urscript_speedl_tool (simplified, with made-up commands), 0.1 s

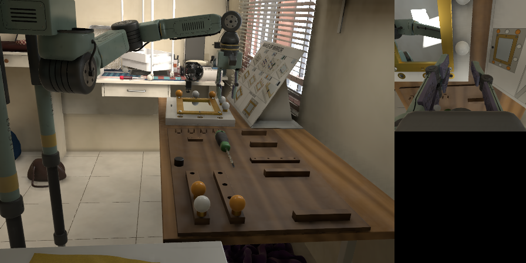R 118 265 1184, 1 100 1, 100 -1 7, 40. Base. Camera 366, 2 33 94, 100 -5 0

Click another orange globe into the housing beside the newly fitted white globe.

speedl(in_tool([-0.229, -0.054, -0.009, 0.02, -0.04, -0.04]), a=5)
rq_move(170)
set_base([0.000, 0.000, 0.00])
